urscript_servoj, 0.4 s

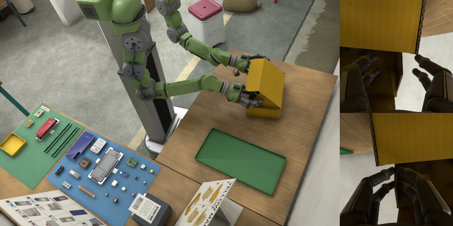R joints -20 -17 8 108 -32 -35 -35, 574 -106 108, 97 1 -25, 1 100 8, 0, tips 18 -8 146, 18 5 146, -18 6 146, -18 -7 146. L joints -28 -26 27 95 -48 -46 -11, 561 99 108, 96 11 -24, -14 99 -8, 79, tips 18 47 146, 18 -48 147, -18 -47 147, -18 47 147. Torso joints 757. Base. Camera 636 -896 1128, -35 48 -80, 91 37 -17
servoj([-0.3484, -0.3004, 0.1400, 1.8825, -0.5515, -0.6091, -0.6130]) # right
rq_move(255) # right
set_thumb([0.018, -0.008, 0.146]) # right
set_index([0.018, 0.005, 0.146]) # right
set_middle([-0.018, 0.006, 0.146]) # right
set_ring([-0.018, -0.007, 0.146]) # right
servoj([-0.4878, -0.4575, 0.4636, 1.6631, -0.8424, -0.8021, -0.1869]) # left
rq_move(95) # left
set_thumb([0.018, 0.047, 0.146]) # left
set_index([0.018, -0.048, 0.147]) # left
set_middle([-0.018, -0.047, 0.147]) # left
set_ring([-0.018, 0.047, 0.147]) # left
set_torso([0.757])
set_base([0.000, 0.000, 0.0000])

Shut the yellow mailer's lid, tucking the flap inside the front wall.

servoj([-0.3480, -0.2984, 0.1396, 1.8800, -0.5505, -0.6083, -0.6126]) # right
set_thumb([0.018, 0.008, 0.138]) # right
set_index([0.018, -0.014, 0.135]) # right
set_middle([-0.018, -0.015, 0.134]) # right
set_ring([-0.018, 0.014, 0.135]) # right
servoj([-0.5724, -0.5424, 0.4813, 1.7502, -0.8327, -0.9200, -0.1334]) # left
rq_move(94) # left
set_ring([-0.018, 0.047, 0.146]) # left
